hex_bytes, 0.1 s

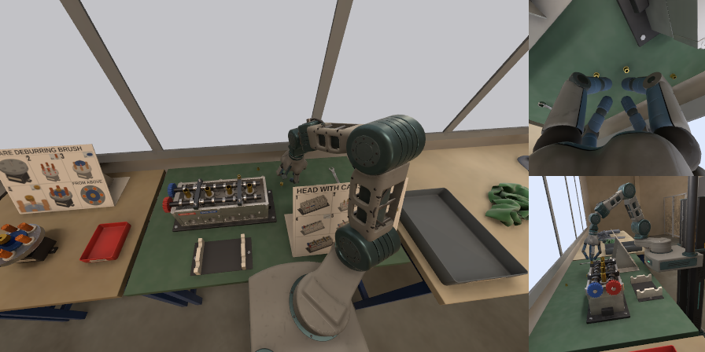R 120 615 550, -2 97 23, -27 -22 94, 30, tips 0 -24 158, 24 0 157, 0 25 157, -24 0 158. Base. Head -6 49. Camera 743, 0 75 66, 100 0 0

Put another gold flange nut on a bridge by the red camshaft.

7667C987287A83C6E9CF3800800800800800800800800800800800800800800800800800
